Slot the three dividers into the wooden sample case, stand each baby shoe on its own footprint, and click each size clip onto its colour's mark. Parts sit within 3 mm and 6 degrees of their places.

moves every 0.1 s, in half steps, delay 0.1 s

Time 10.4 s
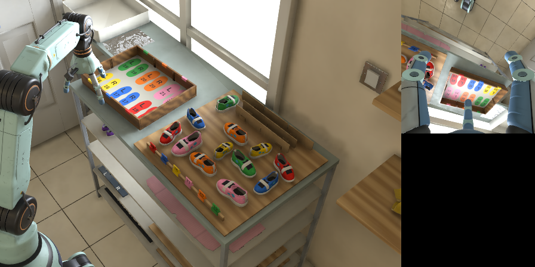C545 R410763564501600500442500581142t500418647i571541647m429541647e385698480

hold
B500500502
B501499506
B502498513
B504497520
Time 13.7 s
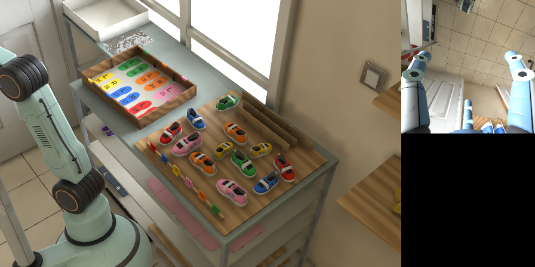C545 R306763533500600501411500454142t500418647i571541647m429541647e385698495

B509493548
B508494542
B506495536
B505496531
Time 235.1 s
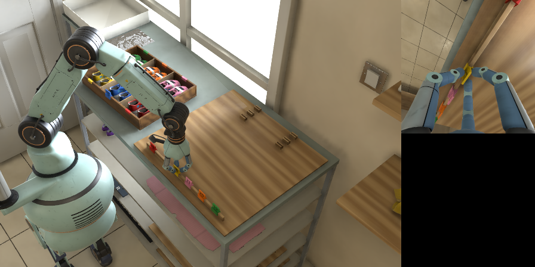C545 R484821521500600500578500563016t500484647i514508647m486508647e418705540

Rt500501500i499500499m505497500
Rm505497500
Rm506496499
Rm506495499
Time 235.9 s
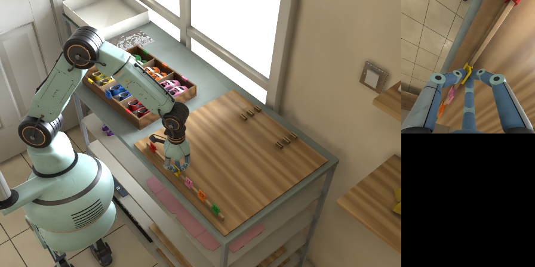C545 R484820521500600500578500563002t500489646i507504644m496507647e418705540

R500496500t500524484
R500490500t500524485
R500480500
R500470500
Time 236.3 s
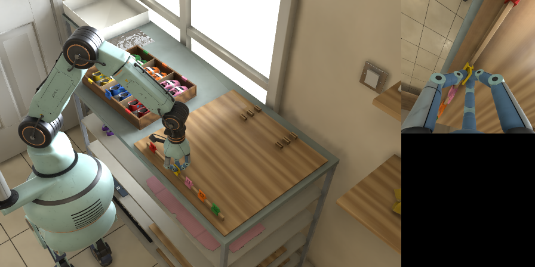C545 R484820521500600500578500563001t500490645i505504643m496507646e417705540

R500458500
R500448500
R500452500
R500464500501500503500
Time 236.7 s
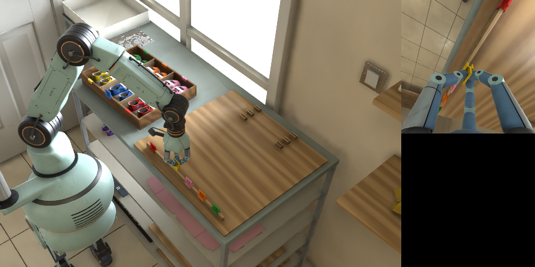C545 R484811521501600500578500563001t500490645i505504643m496507646e413702541

R501478498
hold
R500500500
hold
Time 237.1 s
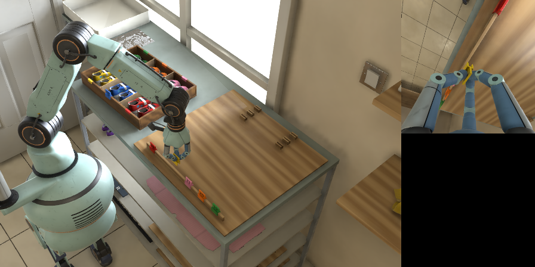C545 R484805521499600500578500563001t500490645i505504643m496507646e411701541

R498498504
R491486514
R478476527
R460480550499500497500
R445492567
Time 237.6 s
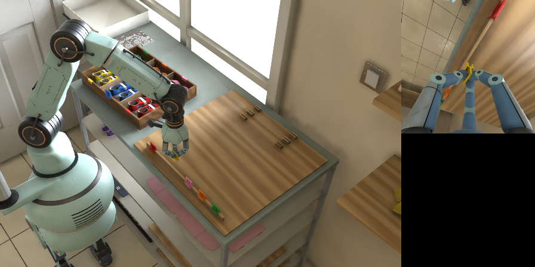C545 R482803524499600500578500563001t500490645i505504643m496507646e408700543

R433500583501498498500
R425500595501498498500
R421498599
R419500598500498500500
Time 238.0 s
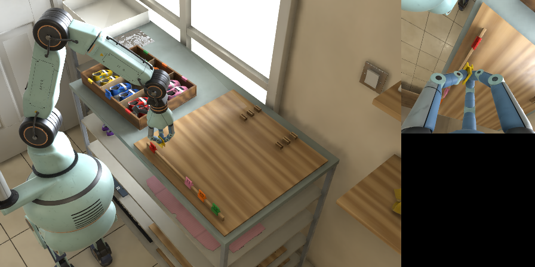C545 R468802542502600500577499564001t500490645i505504643m496507646e393695551

R419500598501498498500
R421500599
R421500599502498501500
R421500599500498500500
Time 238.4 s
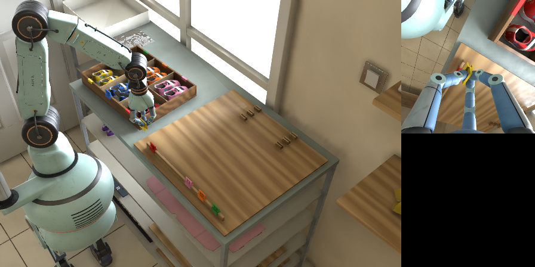C545 R451802564504600499577498564001t500490645i505504643m496507646e376693557

R421498597501498498500
R421498599
R423500598503498499500
R423500598
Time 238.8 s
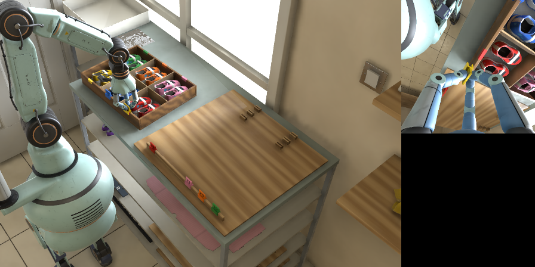C545 R434802586506600498576497565001t500490645i505504643m496507646e363693557

R421500599502498501500
R421500599502498501500
R421500602503498499500
R422500600501498498500
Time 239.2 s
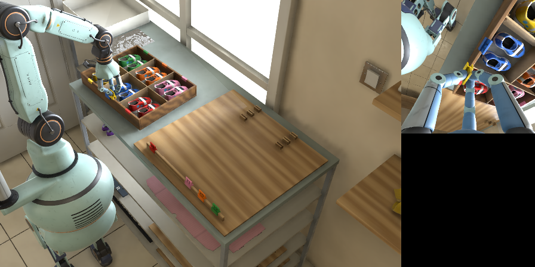C545 R417802607507600498575496566001t500490645i505504643m496507646e360693557

R420500601
R423500598502498501500
R433504587
R444508575502500501500
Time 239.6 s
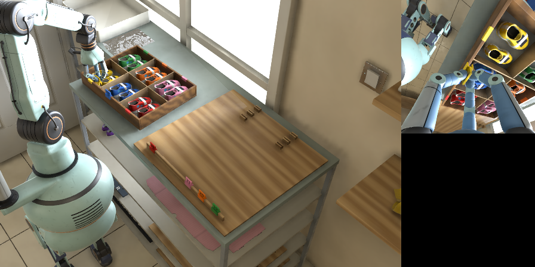C545 R400802629509600498574494567001t500490645i505504643m496507646e361695563

R459514553
R474516534502498501500
R486512520
R494508508500500500500
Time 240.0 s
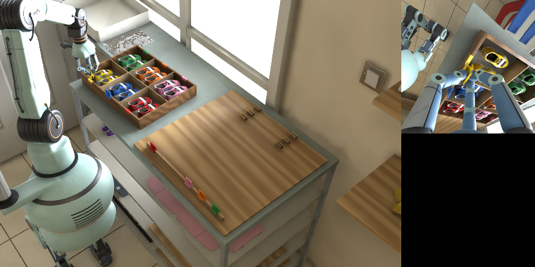C545 R390804641510600499573494568001t500490645i505504643m496507646e361697571

R498502504
R501500503502500501500
hold
hold
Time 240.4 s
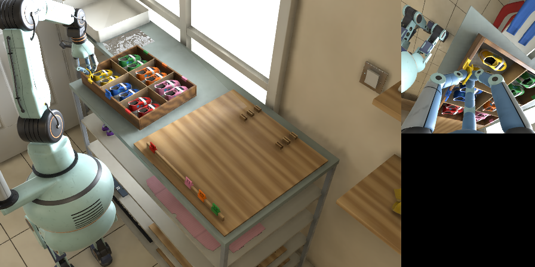C545 R389805642509600499573494568001t500490645i505504643m496507646e361697572

hold
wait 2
R498508499501500498500
R497514501
R497516501
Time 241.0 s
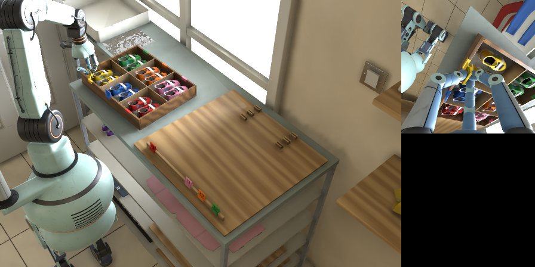C545 R389806642510600500573493568001t500490645i505504643m496507646e361697572

R498514499
R501516498
R500516500
R500512500
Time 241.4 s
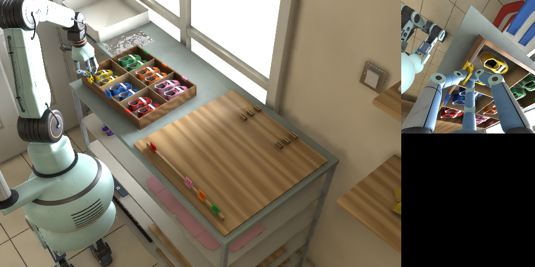C545 R389809642510599500573493568001t500490645i505504643m496507646e361698574

R500508500
hold
hold
hold
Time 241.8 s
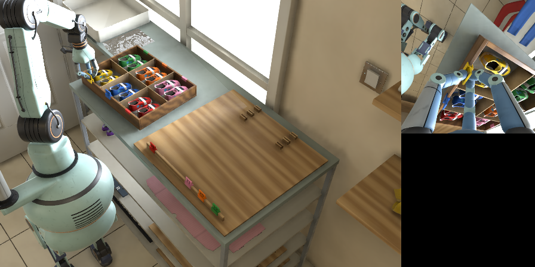C545 R389811642510600500573493568001t500490645i505504643m496507646e361699575

R500506500
R498514499
R498518499
R500518500
R500518500
